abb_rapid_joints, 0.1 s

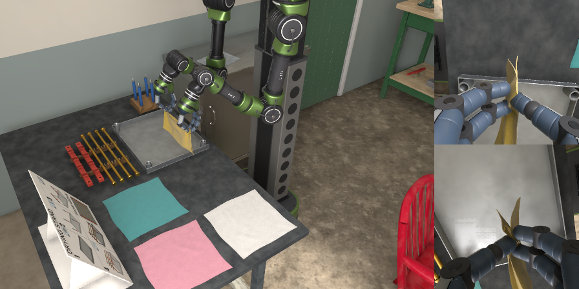R joints -22 1 129 -21 -95 -154, 456 -111 986, 0 1 -100, -98 21 0, 0, tips 0 2 142, 12 15 143, -12 12 145. L joints -24 0 130 -14 -92 -163, 449 86 988, 0 0 -100, 100 -2 0, 0, tips 0 12 142, 12 -5 143, -12 1 145. Torso joints 654. Base. Camera 1115 1247 1918, -45 -65 -61, -82 57 0
T_ROB_R: MoveAbsJ [-22.5,0.6,128.9,-21.3,-94.5,-153.8], vmax, fine, tool0;
T_ROB_R: g_MoveTo 0.0;
T_ROB_R: Set_thumb [0.0,1.8,142.4];
T_ROB_R: Set_index [11.5,15.2,143.2];
T_ROB_R: Set_middle [-11.5,12.1,145.4];
T_ROB_L: MoveAbsJ [-23.8,-0.1,130.0,-14.2,-92.0,-162.9], vmax, fine, tool0;
T_ROB_L: g_MoveTo 0.0;
T_ROB_L: Set_thumb [0.0,11.8,142.5];
T_ROB_L: Set_index [11.5,-4.5,143.1];
T_ROB_L: Set_middle [-11.5,0.6,144.8];
Set_torso [653.8];
Set_base [0.0,0.0,0.0];

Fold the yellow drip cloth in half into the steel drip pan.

T_ROB_R: MoveAbsJ [-22.9,0.7,128.8,-21.7,-94.7,-153.6], vmax, fine, tool0;
T_ROB_R: Set_thumb [0.0,19.4,131.2];
T_ROB_R: Set_index [11.5,6.4,140.2];
T_ROB_R: Set_middle [-11.5,-6.2,138.0];
T_ROB_L: MoveAbsJ [-23.4,-0.3,130.2,-13.9,-91.9,-163.1], vmax, fine, tool0;
T_ROB_L: Set_thumb [0.0,-5.5,134.0];
T_ROB_L: Set_index [11.5,4.5,138.0];
T_ROB_L: Set_middle [-11.5,17.3,135.7];
Set_base [0.1,-35.6,-0.1];
